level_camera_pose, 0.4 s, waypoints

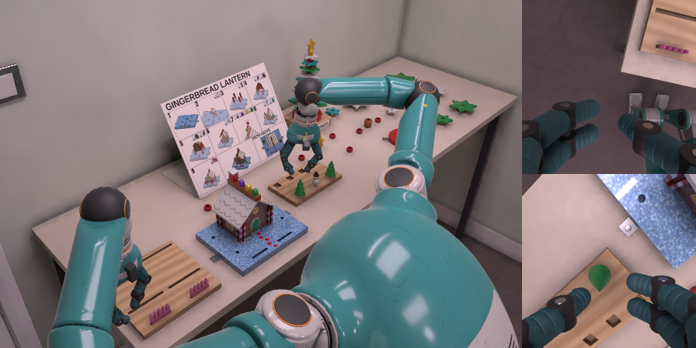R 109 809 1169, -6 100 -1, -100 -6 -8, 29, tips 0 -24 145, 12 22 146, -12 23 147. L -241 733 609, -1 100 1, 60 -1 80, 15, tips 0 16 145, 12 -16 147, -12 -16 147. Base. Camera 937, 0 58 82, 100 0 0
R527702542494600499400494492029t500500500i500500500m500500500 L440683402499600501560499580015t500500500i500500500m500500500 B500500500

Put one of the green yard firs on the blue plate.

R530710547494600500400494502029t500501500i500499500
